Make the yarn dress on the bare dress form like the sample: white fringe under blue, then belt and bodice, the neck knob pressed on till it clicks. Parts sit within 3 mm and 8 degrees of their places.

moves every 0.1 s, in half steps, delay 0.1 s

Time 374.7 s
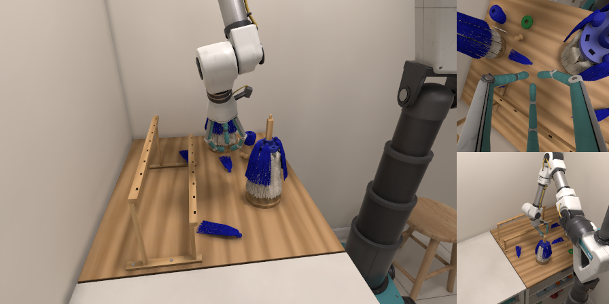C529 R499592424509591542512540409022t500483700i515509699m485509700e494440429

R511552551472404475500
R515552547474408478500
R518552545477414483500
R517552543479420487500e493542532
R518556540482424489500e492554539
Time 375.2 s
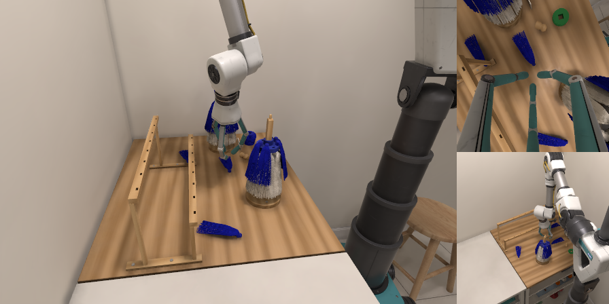C529 R500603433502596527570519431022t500483700i515509699m485509700e494442430

R517562538483430491500
R514562533487442494500
R511556528491456496500
R507538517495472498500
hold
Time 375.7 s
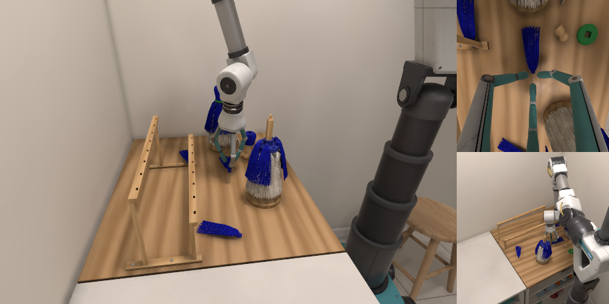C529 R502615439497598518593509464022t500483700i515509699m485509700e493452438

R504506502
hold
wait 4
R502498496
hold
hold
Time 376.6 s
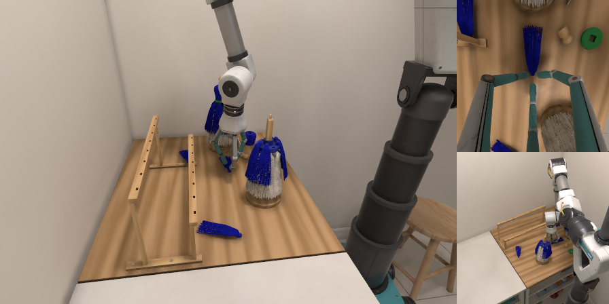C529 R502617440497598517594509468022t500483700i515509699m485509700e492455439

hold
hold
R500512500
R499528503e488532479
R498538504e485542469
R498536505
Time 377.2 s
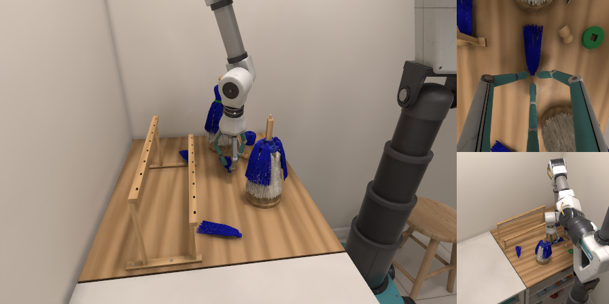C529 R502618440497598517594509468022t500483700i515509699m485509700e492457438

R501530506
R503520505t500503500i498499500m503498500
R502514503t500504499i496498499m505497498e493520479
Rt500508497i491495497m510494496
R502504499t500501500i499500500m501499500
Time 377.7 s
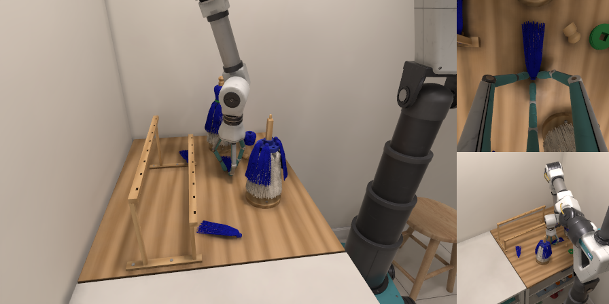C529 R502624441496598517594509468017t500485699i513508699m487507699e490463434

Rt500498501i502501501m497502502
Ri503501502
Rt500501501i500499501m501500501
Rt500504500i496497500m502499500
Rt500502499i497498499m501499500
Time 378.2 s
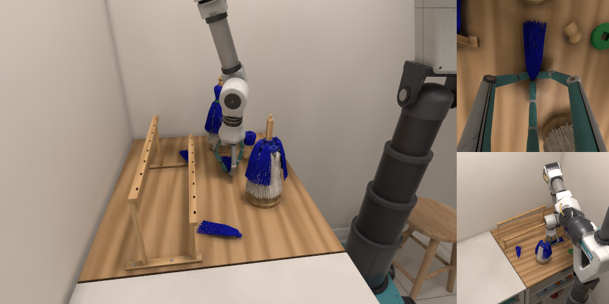C529 R502625441497598517594509468013t500487700i512507700m490506699e490464432

Rt500506498i492495497m507496498
Rt500510496i487493494m512493495
Ri488493495
hold
R503492498t500506498i492493497m507496497
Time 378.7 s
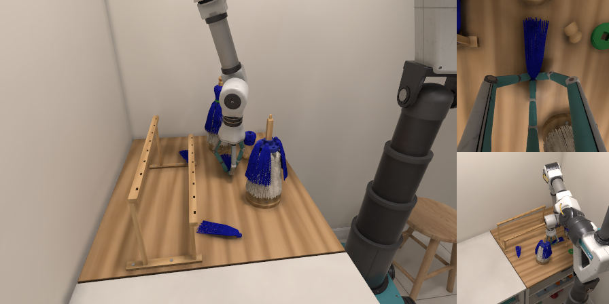C529 R502625441497598517594509468007t500490698i509506699m493504698e490464432

R503482498
R503464494e502466496
R502450492
R504456491
hold
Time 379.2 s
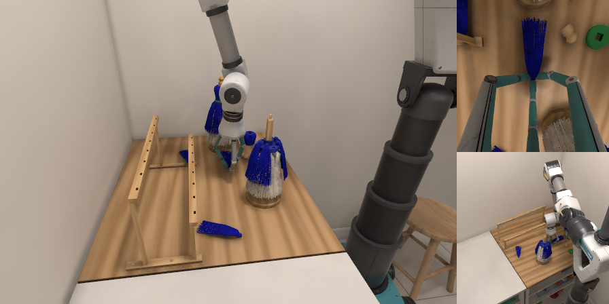C529 R502620440497598517594509468008t500489699i510506699m493504698e490460432

hold
hold
R502496499
hold
R502494499500498496500
R502478492495490487500
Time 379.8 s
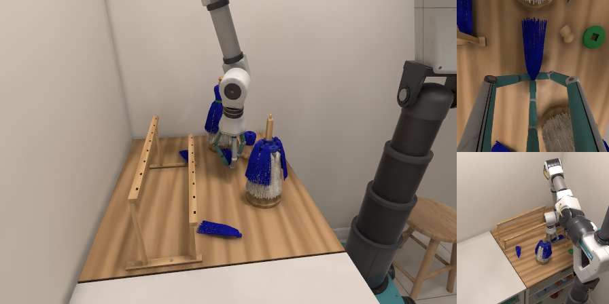C529 R502618440497598517594509468008t500489699i510506699m493504698e491456432

R504458482490478474500
R506436474482464460500
R508420466474452450500
R508410461468446444500i491492496m508496497
R510406460463446443500
